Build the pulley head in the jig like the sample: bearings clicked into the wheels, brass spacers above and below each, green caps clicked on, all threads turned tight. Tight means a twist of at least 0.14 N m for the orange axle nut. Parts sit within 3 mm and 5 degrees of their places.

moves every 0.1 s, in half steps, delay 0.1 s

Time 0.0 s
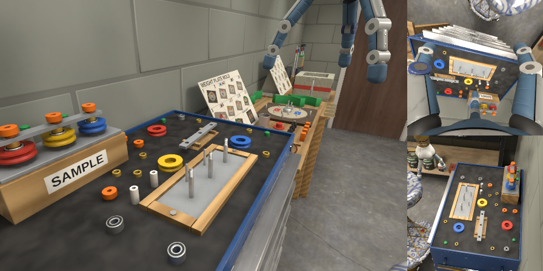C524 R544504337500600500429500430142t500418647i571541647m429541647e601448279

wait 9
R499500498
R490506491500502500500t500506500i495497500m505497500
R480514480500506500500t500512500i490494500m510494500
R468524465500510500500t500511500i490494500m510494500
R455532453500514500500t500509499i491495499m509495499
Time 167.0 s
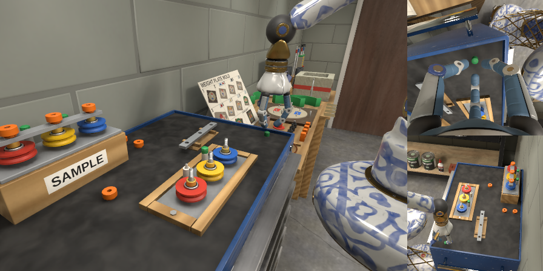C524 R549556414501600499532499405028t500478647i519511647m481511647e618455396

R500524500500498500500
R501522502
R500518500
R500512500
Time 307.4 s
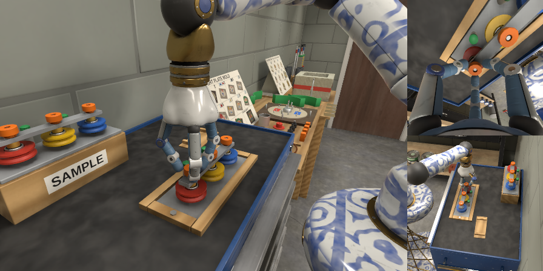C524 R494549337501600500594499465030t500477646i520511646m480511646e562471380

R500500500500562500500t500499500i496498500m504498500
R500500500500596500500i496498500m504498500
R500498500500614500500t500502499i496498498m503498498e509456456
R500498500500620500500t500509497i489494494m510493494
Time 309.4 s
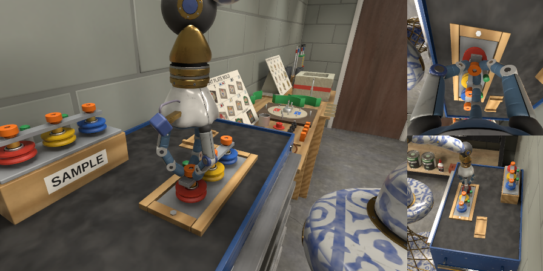C524 R494549337500600500443500582020t500481646i515508646m487512646e564446340

R502498499500570500500t500514493i480493489m513484490
R502498499500566500500m512482490
R504498499500552500500t500514493i479497490m512481490
R504498499500534500500i478499490m511480490
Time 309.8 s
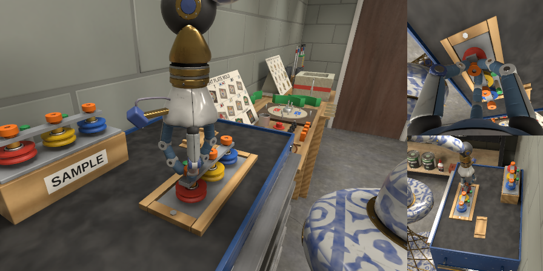C524 R494549337500600500489500599020t500481645i516503645m489515645e564445337

R502498499500526500500i477501490m511479490
R502498499500524500500
R502500499500500500500i476503489m510478489
hold
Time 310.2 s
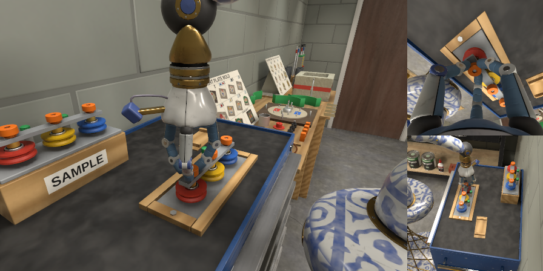C524 R494549337500600500511500599019t500482645i516503645m489514645e564445336

Ri476504489m509477489
hold
Ri476505489m510476489
R502500499
hold
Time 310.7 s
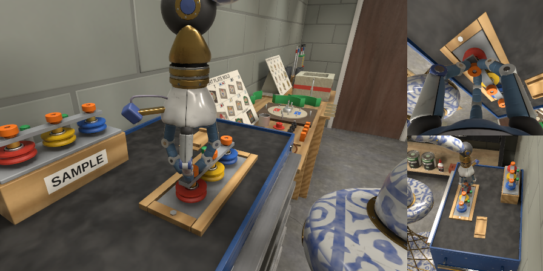C524 R494549337500600500506500600019t500482645i515504645m487513645e564445336

hold
hold
hold
R503498501500498500500t500507497i487502495m507487495
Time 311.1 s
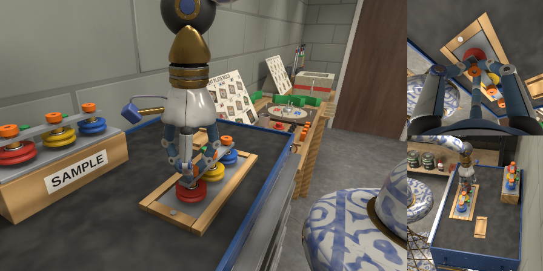C524 R493549337500600500506500600019t500482645i515505645m486512646e564445336

R504498500500494500500t500501500i499500500m501499500
Rt500499500i501500500m500501500
Rt500499500i501501500m499501500
Rt500498499i500502499m498500499
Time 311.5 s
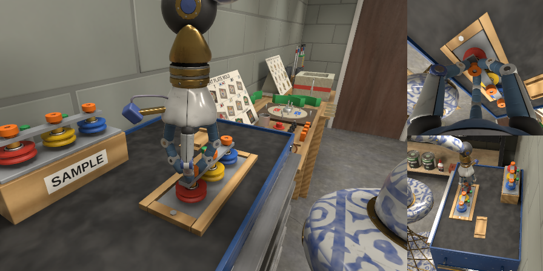C524 R494549337500600500504500600022t500481646i517504646m485514646e564445336

R500498500t500498499i501502499m497501499
R502486499t500496500i501503500m497501500
R506472500500494500500t500498500
R522462496500470500500
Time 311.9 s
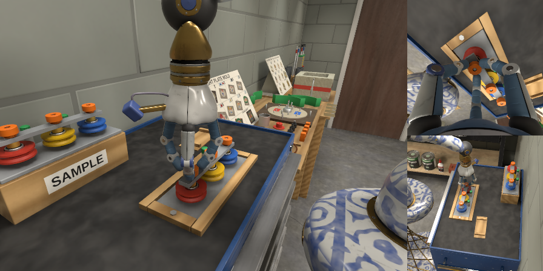C524 R494547337500600500504500600028t500477645i519507645m482514646e565445336

R535460491500442500500i503503500m498500500
R545466489500422500500t500498501i503504501m497499501
R551472489499412498500m497499501
R553476488501410497500i501503501m497499501
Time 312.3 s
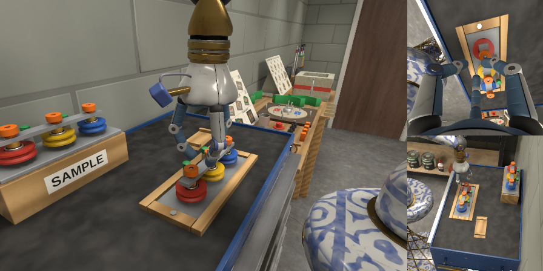C524 R502540335499600500461500592032t500476645i521510646m480514646e574442330

R553478488501408497500t500498501
R553478487499408498500
R553478487499406498500i501501500
R553478488499406498500
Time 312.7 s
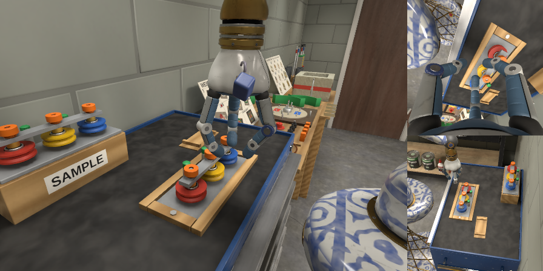C524 R513535333500600500413500549035t500474647i522512647m478513647e584440318

R553478488499410498500
R545480489499422498500
R535484491500438500500
R524490495499456498500
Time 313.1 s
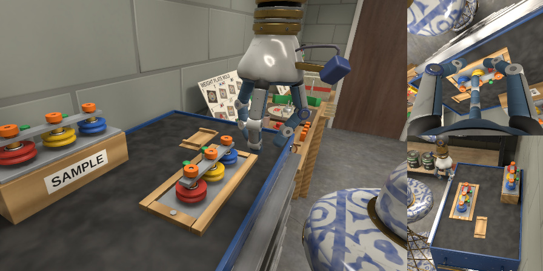C524 R523531330500600499400499491036t500474647i523513647m478513647e595440308

R514494497499472498500
R508496499499486498500
R504498500500492500500
hold
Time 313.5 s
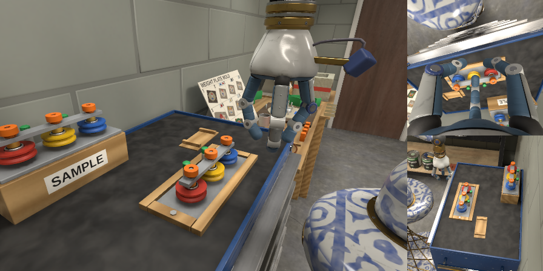C524 R526529330500600499404500473036t500474647i523513647m478513647e599441306

R500500500
hold
hold
hold
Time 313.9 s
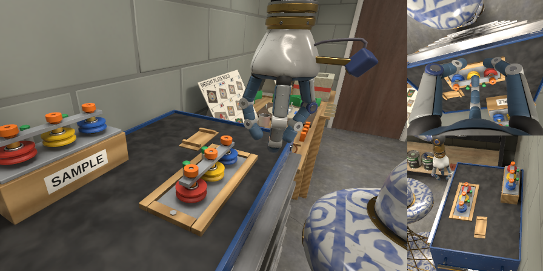C524 R526529330500600499404500472036t500474647i523513647m478513647e599441306

hold
hold
hold
hold
